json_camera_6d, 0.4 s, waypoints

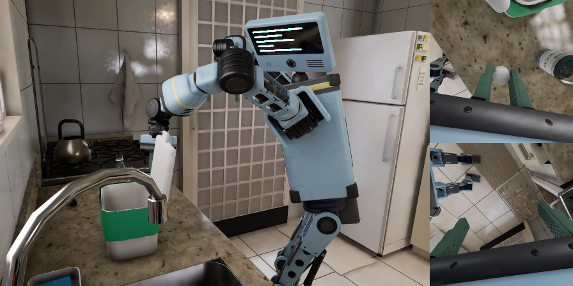R 32 -191 1303, -2 97 23, -100 -1 -5, 110. L -191 95 1016, -5 100 6, -98 -6 18, 24. Camera 1388, 2 -97 -23
{"right": {"position": [0.032, -0.191, 1.303], "rotation": [0.044, 0.227, -0.973, -0.999, -0.007, -0.047], "gripper": 0.110}, "left": {"position": [-0.191, 0.095, 1.016], "rotation": [-0.186, 0.046, -0.982, -0.981, -0.064, 0.182], "gripper": 0.024}}

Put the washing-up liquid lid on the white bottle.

{"right": {"position": [0.032, -0.191, 1.304], "rotation": [0.045, 0.227, -0.973, -0.999, -0.006, -0.047], "gripper": 0.110}, "left": {"position": [-0.258, 0.026, 1.000], "rotation": [-0.071, 0.052, -0.996, -0.997, -0.041, 0.068], "gripper": 0.000}}
